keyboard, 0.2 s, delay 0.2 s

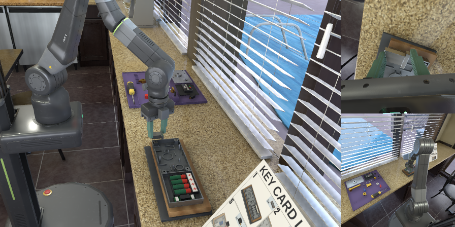R -20 593 867, 0 100 1, 80 0 60, 45. Base. Camera 1544, 3 51 86, 100 -5 0

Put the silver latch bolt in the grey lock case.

> d1 f5 s9 x10
